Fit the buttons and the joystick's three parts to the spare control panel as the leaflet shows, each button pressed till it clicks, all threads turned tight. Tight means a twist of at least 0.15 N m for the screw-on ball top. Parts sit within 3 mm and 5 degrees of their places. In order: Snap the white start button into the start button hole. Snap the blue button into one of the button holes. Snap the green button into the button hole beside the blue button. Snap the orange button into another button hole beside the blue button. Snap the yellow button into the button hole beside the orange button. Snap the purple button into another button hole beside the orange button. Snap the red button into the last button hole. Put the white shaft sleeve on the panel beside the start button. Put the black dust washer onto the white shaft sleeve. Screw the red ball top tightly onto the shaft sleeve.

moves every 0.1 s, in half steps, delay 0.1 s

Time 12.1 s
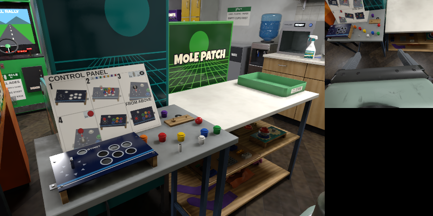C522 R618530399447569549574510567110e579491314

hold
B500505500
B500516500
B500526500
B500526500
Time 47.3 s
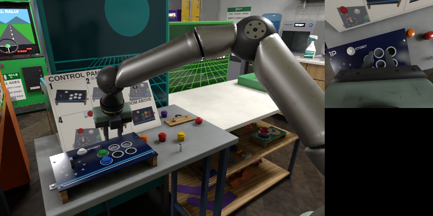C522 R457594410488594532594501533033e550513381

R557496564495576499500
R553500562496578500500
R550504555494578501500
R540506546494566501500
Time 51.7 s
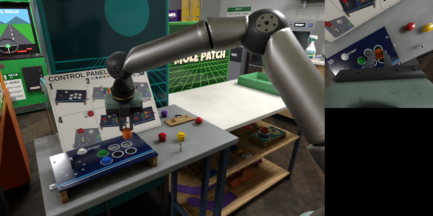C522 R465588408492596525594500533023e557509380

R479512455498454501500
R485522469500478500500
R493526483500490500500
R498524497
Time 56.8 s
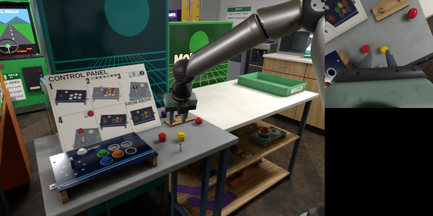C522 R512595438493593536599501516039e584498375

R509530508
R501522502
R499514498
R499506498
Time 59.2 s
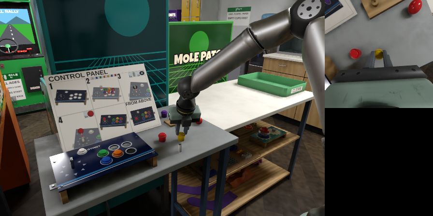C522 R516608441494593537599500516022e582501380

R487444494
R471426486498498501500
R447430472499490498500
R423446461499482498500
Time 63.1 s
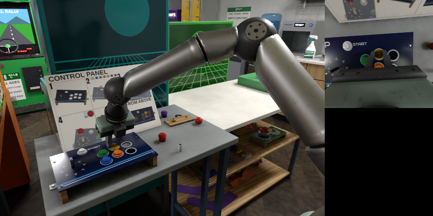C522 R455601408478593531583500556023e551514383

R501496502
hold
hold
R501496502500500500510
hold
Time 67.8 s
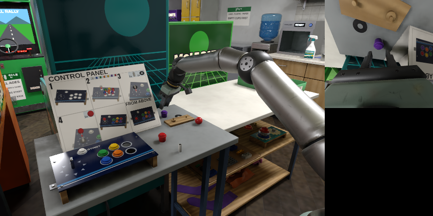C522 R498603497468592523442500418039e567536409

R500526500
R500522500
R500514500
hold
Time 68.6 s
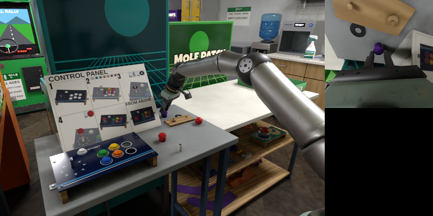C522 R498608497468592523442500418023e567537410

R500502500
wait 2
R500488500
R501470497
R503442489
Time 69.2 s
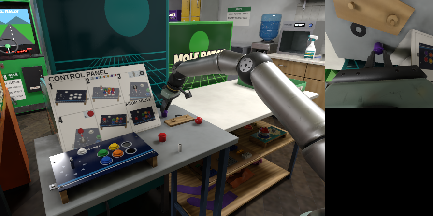C522 R498607497468592523442500418023e567537410

R506422478
R513426451
R517444426500498500500
R516468406
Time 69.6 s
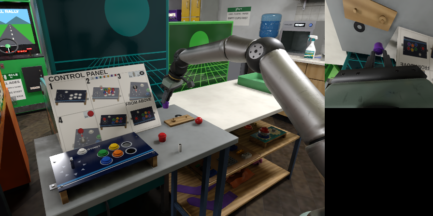C522 R500592489467592523442500418023e570526404

R508488397e535424436
R491496392497498499500
R479496395
R468496396500498500500
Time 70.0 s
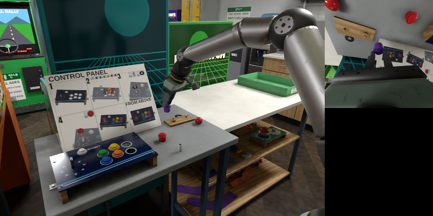C522 R500589466467592523443500418023e577509390

R462496397500496500500
R457496400
R452498403
R450498404500498500500
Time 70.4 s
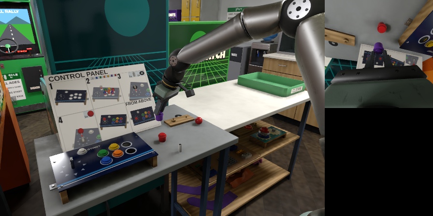C522 R492588443467592522445500417023e575500377

R450496404500496500500
R450496404
R448498405497498499500
R450500409497496499500
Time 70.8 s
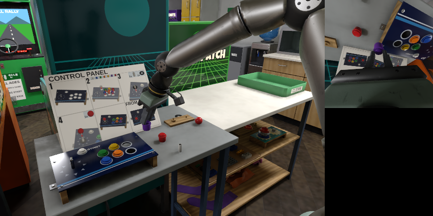C522 R479587419466592521446500416023e569496365

R453504414500496500500
R462512429
R474522450
R486524476
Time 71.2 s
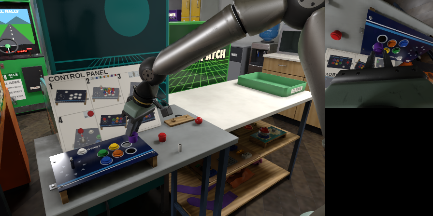C522 R471589405466592521448500415023e566495360

R495522491
R502518499
R500510500
R500504500
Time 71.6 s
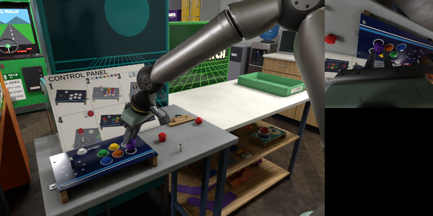C522 R470594403466592520448500415023e563496360

R500502500
hold
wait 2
R500504500
R502510499
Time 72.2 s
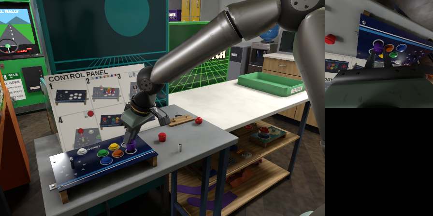C522 R470594403466592521448500415023e563496361

R502512499
R502512499
R500518500
R500522500
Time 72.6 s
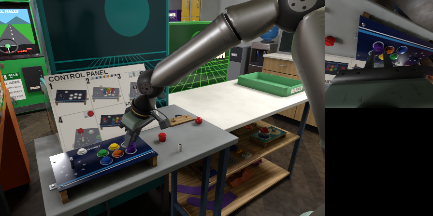C522 R470596403466592521448500415023e563496361

R502524499
R502520499
R502518499
R502516499
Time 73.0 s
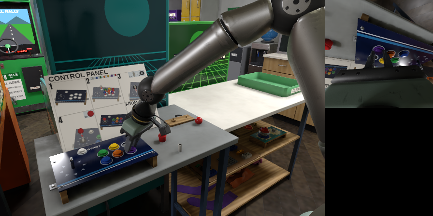C522 R470601403465592521448500415023e561497362

R502516499
R503518498
hold
R503516498
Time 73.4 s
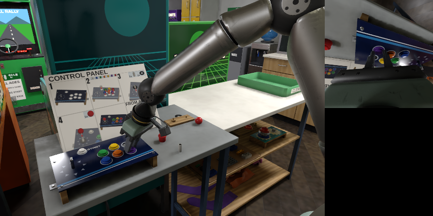C522 R470601403465591521448500415023e560498362

R503506498
R503498498
R503496498
hold
hold
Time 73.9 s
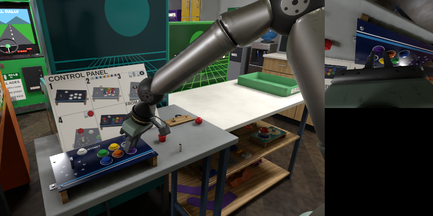C522 R470601403466592521448500415023e560498362

R503496498499500498510
hold
hold
R500498500500500500500
R502492503
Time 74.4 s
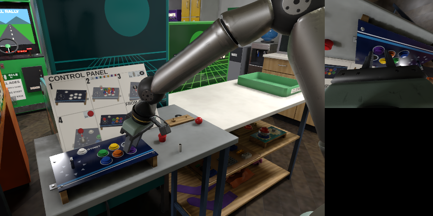C522 R470601403466592521448500415033e561497362

R504482507
R509476516499496498500
R518478524498488497500
R523484528497468490500
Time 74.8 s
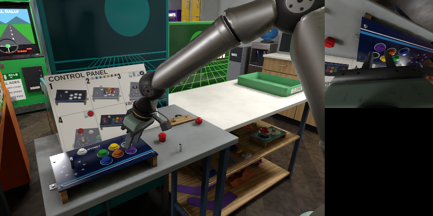C522 R471597404466592520449500414033e563497362

R522492522493444483500e525522564
R520496519493430476503e516532573
R525496523497424474500e504536567
R526498525500420472500
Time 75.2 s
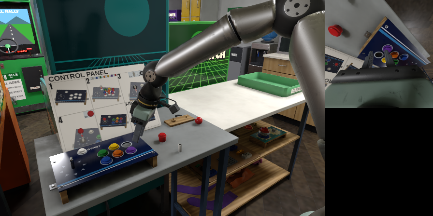C522 R477595410475597503492501400036e568502377

R528500530503420473500
R531498535508420474500
R533498541512420477500
R531500542515422478503
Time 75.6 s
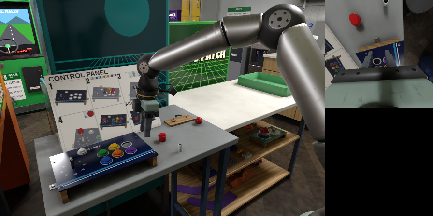C522 R483594416493600497544500410036e566508384

R529500543519422480500
R527498540523420484500
R524498539525420488500
R520500539526422492500
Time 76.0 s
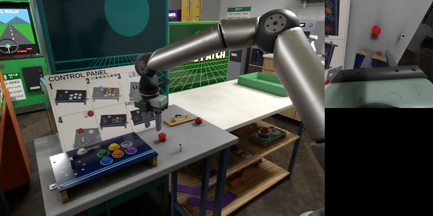C522 R490594427506599515591501459039e567508385

R515502538527422494500
R513502532524428498500e540482493
R510504526520440503500e542486497
R513512527514460504500e533494502
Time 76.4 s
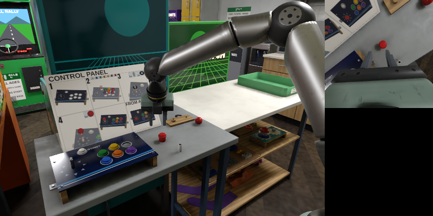C522 R493594433497595532600500509039e573505384

R516526528
R516534523
R509530511500500500500
R501520502
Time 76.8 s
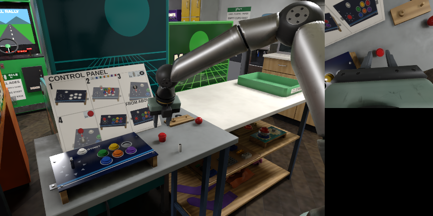C522 R496599439490593536596500527039e578506386

R500514500
R500508500
R500504500
hold
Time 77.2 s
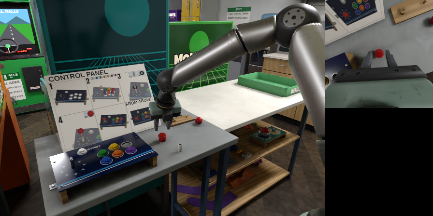C522 R497603440490592537596500527039e577507387

hold
hold
hold
R500510500
R500522500
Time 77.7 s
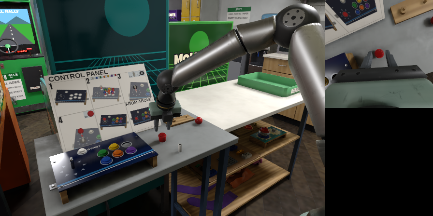C522 R497603440490592537596500527039e577507387

R498526501
R500522500
R501514502
hold
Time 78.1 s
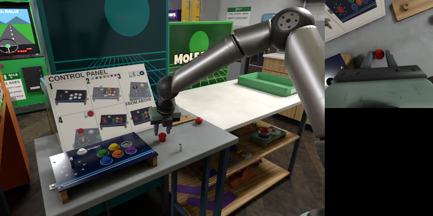C522 R496608440490592537596500527039e575509389

hold
R501500497500500500461
hold
R500500500
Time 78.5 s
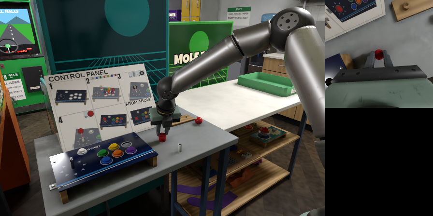C522 R497608440490592537596500527023e575509389

hold
hold
hold
R500486500
R497468499
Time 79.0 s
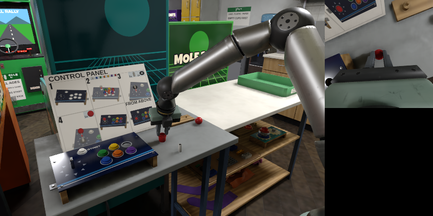C522 R497608440490593537596500527023e575509389

R491444492
R478426482
R456428463500490500500
R437442446500482500500
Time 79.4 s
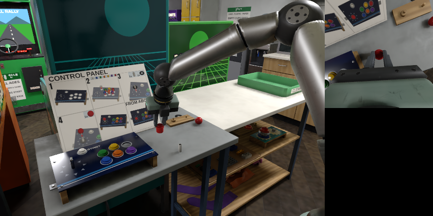C522 R493595437489592537596500528023e576505385

R424464435500478500500e474502494
R419480431500476500500e466510501
R424494435500476500500e463514503
R432500442500478500500
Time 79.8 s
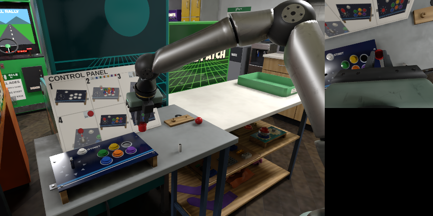C522 R476588422483592534590500544023e571505383

R446510453500486500500
R460520465
R478524482
R494524497
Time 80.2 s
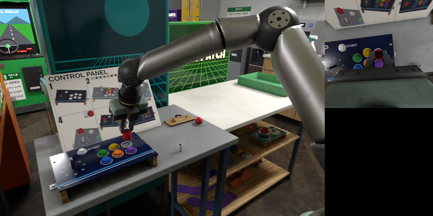C522 R465591413481592533586500552023e563508383

R501516502
R502508499
R502504499
R500504500
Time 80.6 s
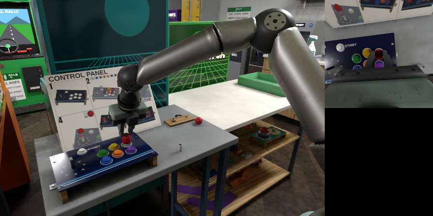C522 R465594413481592533586500551023e562509383

hold
hold
hold
R498504501
R497508502
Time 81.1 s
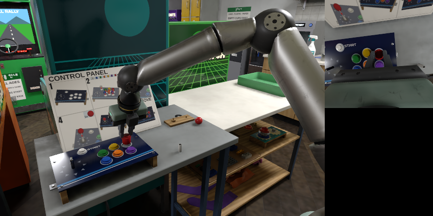C522 R465594413481592533586500551023e561509384

R498510501
R500512500
R500518500
R500522500
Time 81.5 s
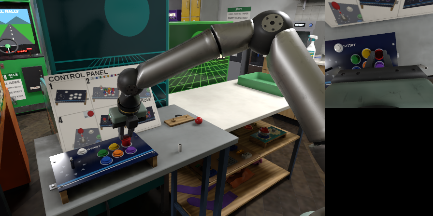C522 R465597413481592533586500551023e561510384

R500522500
R500520500
R500516500
R500514500
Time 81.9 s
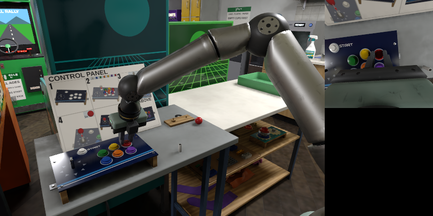C522 R465601413481592533586500551023e559512385

R501516502
R501518502
hold
R500516500
R500506500
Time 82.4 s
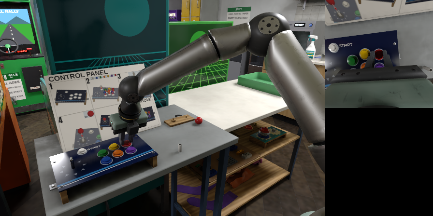C522 R465601413480592533586500551023e559511385

R500496500
R500494500
hold
hold
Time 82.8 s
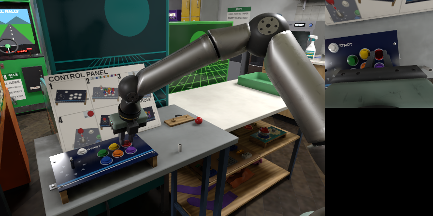C522 R465601413481593532586500551023e559512385

R500494500500500500510
hold
hold
hold
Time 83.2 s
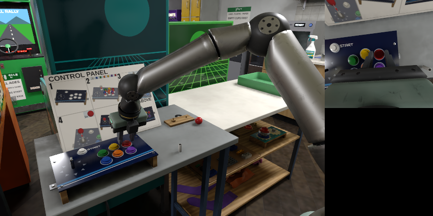C522 R465600413480593532586500552033e560511385

R503496501
R507484501
R527476503500502500500
R559474506500508500500
R585478512500514500500
